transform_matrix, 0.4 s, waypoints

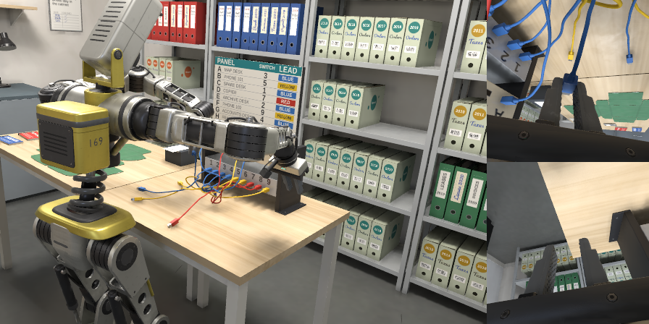R 361 -485 186, 49 -9 -87, 17 98 0, 29. L 436 -35 203, 37 43 -82, -75 66 0, 15. Base. Camera -805 -940 647, 84 46 -30, 50 -86 7
right matrix: -0.852 0.175 0.493 0.361 0.151 0.985 -0.088 -0.485 -0.501 -0.001 -0.865 0.186; gripper: 0.029
left matrix: -0.541 -0.753 0.375 0.436 -0.617 0.658 0.432 -0.035 -0.572 0.002 -0.820 0.203; gripper: 0.015
base: 0.000 0.000 0.000

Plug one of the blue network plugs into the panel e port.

right matrix: -0.852 0.175 0.494 0.361 0.151 0.985 -0.088 -0.485 -0.501 -0.001 -0.865 0.186
left matrix: -0.805 -0.187 0.563 0.470 -0.155 0.982 0.105 -0.103 -0.573 -0.003 -0.820 0.218; gripper: 0.000
